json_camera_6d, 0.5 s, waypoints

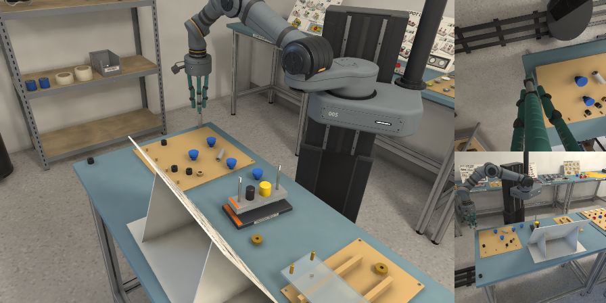R -111 -180 1385, -2 84 54, 92 22 -31, 32. Base. Camera 678, 2 -84 -54
{"arm": {"position": [-0.111, -0.180, 1.385], "rotation": [0.385, -0.488, 0.783, 0.923, 0.222, -0.315], "gripper": 0.032}, "base": [0.000, 0.000, 0.000]}

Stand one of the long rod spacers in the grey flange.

{"arm": {"position": [-0.108, -0.137, 1.409], "rotation": [0.385, -0.488, 0.783, 0.923, 0.223, -0.315], "gripper": 0.032}, "base": [0.000, 0.000, 0.000]}
